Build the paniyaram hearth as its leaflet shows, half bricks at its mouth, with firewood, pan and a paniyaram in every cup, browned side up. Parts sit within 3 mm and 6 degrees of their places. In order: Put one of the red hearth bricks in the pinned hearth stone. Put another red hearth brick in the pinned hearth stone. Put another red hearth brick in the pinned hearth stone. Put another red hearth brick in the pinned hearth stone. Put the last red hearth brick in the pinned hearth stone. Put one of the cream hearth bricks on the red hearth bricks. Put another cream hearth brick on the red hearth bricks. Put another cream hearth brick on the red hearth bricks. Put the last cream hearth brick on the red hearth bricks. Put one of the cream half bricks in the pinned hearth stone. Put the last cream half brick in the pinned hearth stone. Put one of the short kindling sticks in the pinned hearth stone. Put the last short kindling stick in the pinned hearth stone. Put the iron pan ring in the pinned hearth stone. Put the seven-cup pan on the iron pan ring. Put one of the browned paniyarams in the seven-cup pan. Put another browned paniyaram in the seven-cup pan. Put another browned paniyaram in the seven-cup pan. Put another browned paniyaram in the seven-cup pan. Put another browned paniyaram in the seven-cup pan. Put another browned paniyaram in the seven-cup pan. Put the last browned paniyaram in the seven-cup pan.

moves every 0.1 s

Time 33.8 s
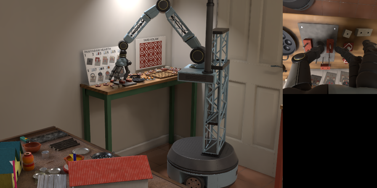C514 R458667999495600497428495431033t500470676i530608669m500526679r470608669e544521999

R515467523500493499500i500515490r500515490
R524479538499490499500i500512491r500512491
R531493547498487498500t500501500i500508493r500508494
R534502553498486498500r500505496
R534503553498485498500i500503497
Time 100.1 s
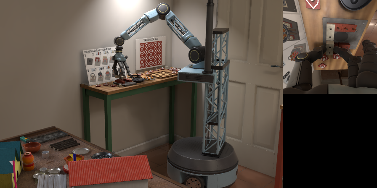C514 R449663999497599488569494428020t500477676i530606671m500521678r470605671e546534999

R501509500499500502500
R500510500
R500510501
R500507500
hold
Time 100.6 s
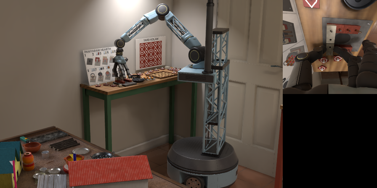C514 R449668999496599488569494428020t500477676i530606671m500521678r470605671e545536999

hold
R500500500t500503499m500495498
Rt500501500m500498500
Rt500499500m500501500
hold
Rt500499500m500501500
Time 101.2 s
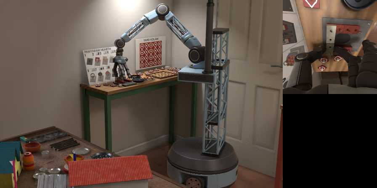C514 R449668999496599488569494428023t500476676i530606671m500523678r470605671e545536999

Rt500499500m500501500
Rt500496500m500503500
Rt500495500m500504500
Rt500496500i500504497r500505497
Rt500498500i500511492r500512492
Ri500514490r500515490
Ri500512491r500513490
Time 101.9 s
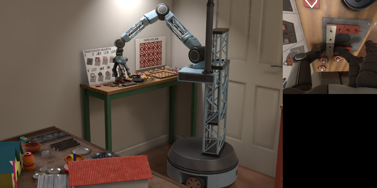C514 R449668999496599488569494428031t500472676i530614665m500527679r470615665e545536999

R500497500i500508494r500509493
R501485501i500506495m500499500r500504496
R504474505r500505496
R516475522500504500500i500503498r500504496e525485507
R528485539500507500500r500504496
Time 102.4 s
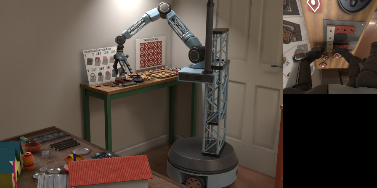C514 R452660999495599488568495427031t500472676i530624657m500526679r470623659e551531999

R537496551499509500500r500502498
R539501553499509501500
R540504553499509501500
R540505553500509500500
R539505554500509500500
